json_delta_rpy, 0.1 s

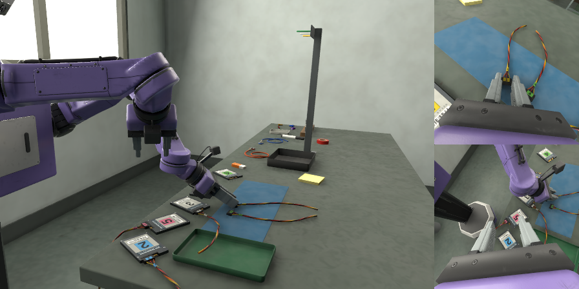R 568 -13 220, -31 55 -77, 87 49 0, 50. L 696 224 21, 70 36 -62, 46 -89 0, 23. Camera 915 -652 409, -28 93 -24, 95 30 3

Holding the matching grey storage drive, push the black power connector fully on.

{"left": {"position": {"x": 0.0, "y": 0.1, "z": 5.0}, "rotation": {"roll": 0.0, "pitch": 0.0, "yaw": -0.5}, "grip": 0.00}}
